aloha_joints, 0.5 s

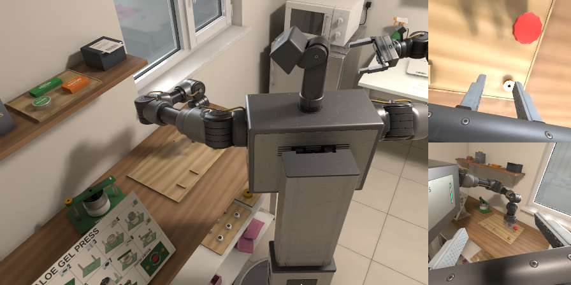R joints 49 66 -7 126 -47 49 -107, 375 -235 556, -4 99 -15, 92 10 38, 110. L joints 70 52 -82 102 -81 -18 14, 500 368 108, 11 0 -99, 83 -55 9, 45. Torso joints 846. Base. Camera -723 218 1156, 74 6 -66, 2 -100 -7
[1.224, 0.906, -1.429, 1.776, -1.409, -0.319, 0.246, 0.41, 0.850, 1.153, -0.118, 2.198, -0.822, 0.860, -1.863, 1.00, 0.846, 0.000, 0.000, 0.000]

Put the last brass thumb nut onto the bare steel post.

[1.356, 0.712, -1.700, 1.613, -1.303, -0.174, 0.368, 0.41, 0.850, 1.153, -0.117, 2.199, -0.821, 0.860, -1.861, 1.00, 0.846, 0.000, 0.000, 0.000]
